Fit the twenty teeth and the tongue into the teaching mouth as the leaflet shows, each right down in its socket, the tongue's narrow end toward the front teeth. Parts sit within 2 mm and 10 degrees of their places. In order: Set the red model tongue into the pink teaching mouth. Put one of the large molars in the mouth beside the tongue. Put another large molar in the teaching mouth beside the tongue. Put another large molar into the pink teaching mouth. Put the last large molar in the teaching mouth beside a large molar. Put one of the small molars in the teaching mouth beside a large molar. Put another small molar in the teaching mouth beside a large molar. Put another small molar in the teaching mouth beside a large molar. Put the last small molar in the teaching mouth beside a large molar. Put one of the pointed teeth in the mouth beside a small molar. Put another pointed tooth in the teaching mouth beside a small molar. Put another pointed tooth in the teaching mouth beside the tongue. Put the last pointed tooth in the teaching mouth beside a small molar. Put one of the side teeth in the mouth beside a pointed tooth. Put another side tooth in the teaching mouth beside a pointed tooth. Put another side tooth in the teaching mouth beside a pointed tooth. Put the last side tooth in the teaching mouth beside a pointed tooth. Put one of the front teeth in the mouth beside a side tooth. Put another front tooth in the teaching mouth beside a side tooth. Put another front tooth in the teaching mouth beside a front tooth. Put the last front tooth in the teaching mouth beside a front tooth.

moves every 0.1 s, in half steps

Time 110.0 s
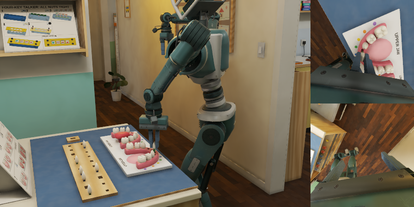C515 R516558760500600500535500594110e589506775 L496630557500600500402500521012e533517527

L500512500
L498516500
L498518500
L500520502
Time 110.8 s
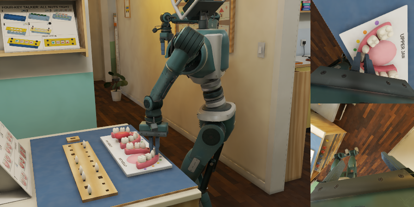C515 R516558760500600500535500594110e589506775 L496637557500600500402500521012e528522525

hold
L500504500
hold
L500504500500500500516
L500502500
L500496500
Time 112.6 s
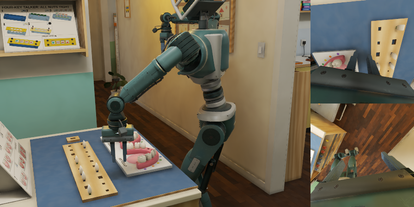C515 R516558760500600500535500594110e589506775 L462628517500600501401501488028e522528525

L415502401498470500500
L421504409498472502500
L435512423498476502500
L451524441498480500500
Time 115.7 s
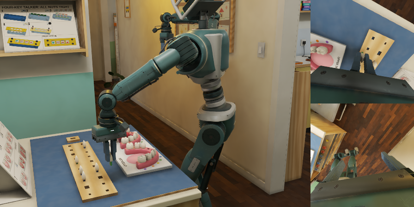C515 R516558760500600500535500594110e589506775 L460623516500600499416499446012e523528525

L578502615502474498500e544456505
L574502617502474500500e534464508
L570502619502474500500e520472508
L566502621502474498500e510484504
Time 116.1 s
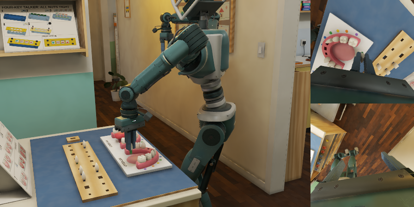C515 R516558760500600500535500594110e589506775 L476623541499600499428499431012e531520526

L562500621502476498500e498496502
L556500617502476498500e488508498
L547502607502478498500e476520494
L533512578502484498500
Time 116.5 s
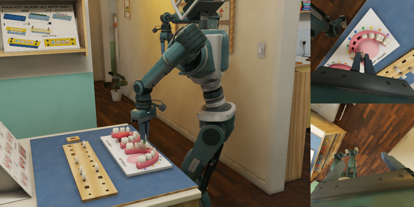C515 R516558760500600500535500594110e589506775 L487623566500600500441500419012e529521526

L519520544500490500500
L508528518
L502532506
L500524500
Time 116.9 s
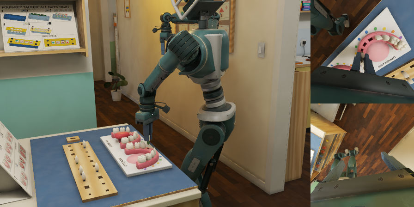C515 R516558760500600500535500594110e589506775 L489629572500600500444500417012e522526525

L500510500
L500502500
hold
hold
L500506500
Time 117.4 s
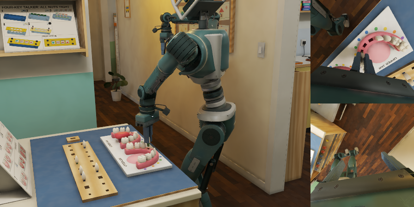C515 R516558760500600500535500594110e589506775 L489630572500600500444500417012e521527525

L500512502500498500500
L500516502
L500516500
L500520500
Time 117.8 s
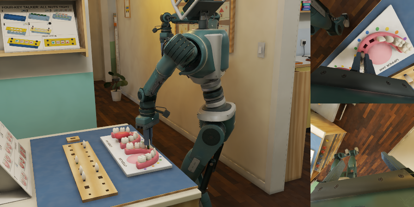C515 R516558760500600500535500594110e589506775 L489633573500600500445500417012e519528525

L500522500
L500518500
L500514500
hold
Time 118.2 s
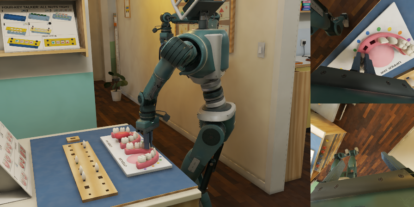C515 R516558760500600500535500594110e589506775 L490637572500600500445500417012e516531525

hold
L500502500
hold
L500502500500500500516
L500500500
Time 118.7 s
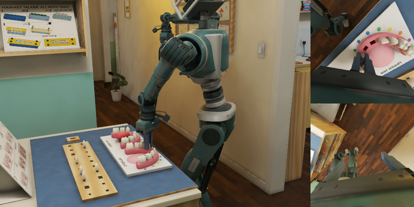C515 R516558760500600500535500594110e589506775 L490638572500600500445499417016e516531525

L500494500
L500474500
L498456500
L488456498500504500500
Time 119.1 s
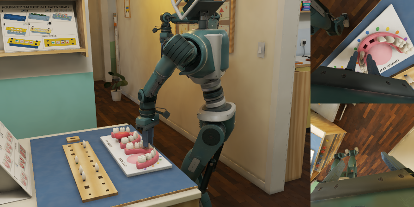C515 R516558760500600500535500594110e589506775 L489633572500600500445499417028e519528525

L474466494500506500500
L442482485500514500500
L410496475500522500500
L388502471502526500500
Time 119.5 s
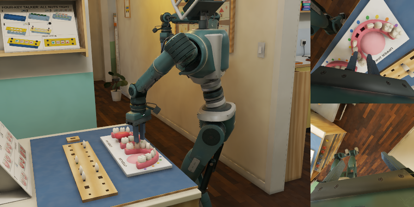C515 R516558760500600500535500594110e589506775 L477628569500600500437500423028e519528525

L380500470500528500500
L376498470500530500500
L376500470500530500500
L376500468500530502500
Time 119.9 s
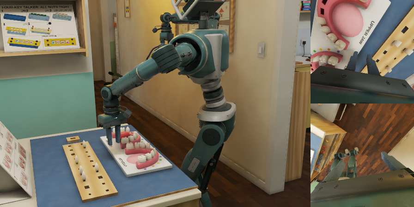C515 R516558760500600500535500594110e589506775 L451628562501600500422501438028e507537527

L376500468498530502500
L378500470498530502500
L386506472498528502500
L412518475498522502500e441532539
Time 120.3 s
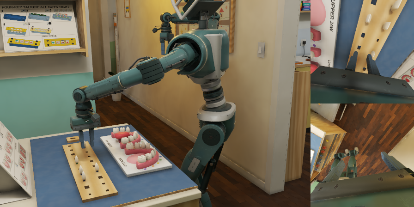C515 R516558760500600500535500594110e589506775 L425628555501600501410501456028e492548534

L440530483498514502500e458524533
L468542490498508502500
L492554496
L498550498
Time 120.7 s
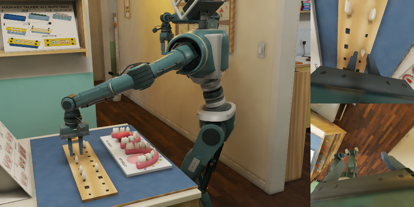C515 R516558760500600500535500594110e589506775 L417637553501600500407501463028e485554540

L500538498
L500522500500500502500
hold
L500502500
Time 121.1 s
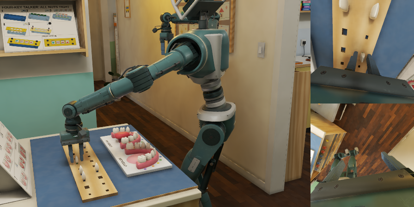C515 R516558760500600500535500594110e589506775 L417642553500600500407500463028e484556541

hold
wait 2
L500500500500500500481
hold
hold
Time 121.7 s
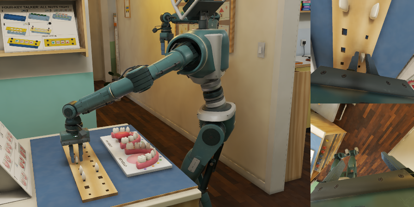C515 R516558760500600500535500594110e589506775 L417643553500600500407500463017e484556541

hold
hold
hold
L500496500500500500496
L502488500
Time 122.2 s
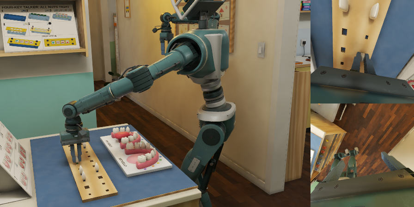C515 R516558760500600500535500594110e589506775 L417642553500600500407500463012e484556541

L502468500
L502438500
L506422508500498500500
L516426520500494498500
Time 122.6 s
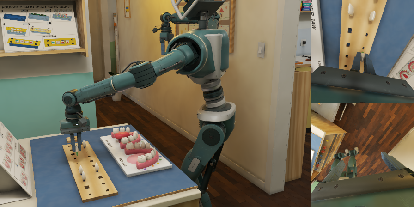C515 R516558760500600500535500594110e589506775 L418629554499600500408499461012e487551538

L533446544500490498500
L553472571500484498500
L569492591500478498500
L575500599500474498500
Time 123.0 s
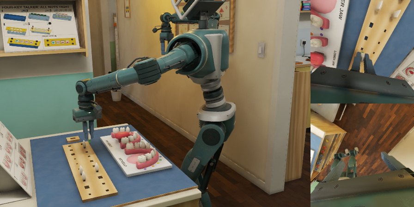C515 R516558760500600500535500594110e589506775 L430623570500600499414500449012e492548534

L577500601502474500500
L575500601502474500500
L575500601500474498500
L577502603500476498500
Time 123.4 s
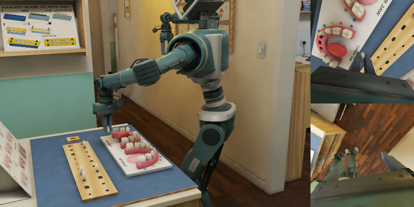C515 R516558760500600500535500594110e589506775 L446623593500600499425499434012e491549535

L577502603500476498500e466520524
L575500601502474498500
L571498597500474500500
L569502591500476498500
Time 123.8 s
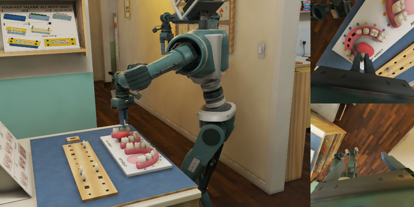C515 R516558760500600500535500594110e589506775 L460623612500600500437500423012e482555542

L555508571500482498500
L535516544500488500500
L516524522502494500500
L506530508
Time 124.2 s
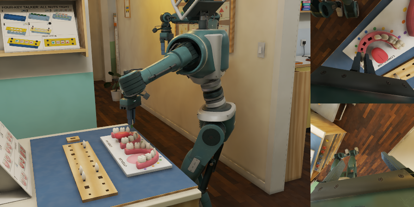C515 R516558760500600500535500594110e589506775 L468626623500600500444500417012e477561549

L500528502
L498516500
L500506500
hold
hold
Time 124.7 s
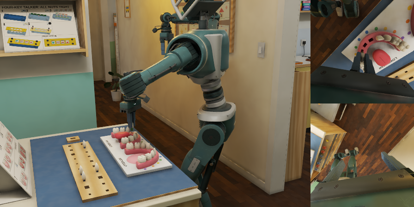C515 R516558760500600500535500594110e589506775 L468630623500600500444500417012e477563550

hold
L500506502
L498512502
L498514500
L500516500
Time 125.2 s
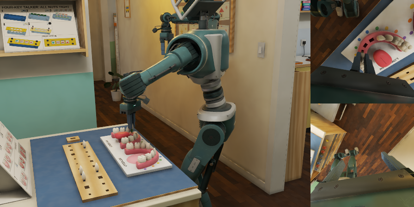C515 R516558760500600500535500594110e589506775 L468632624500600500444500417012e477564550

L500520500
L500522500
L500520500
L500514500
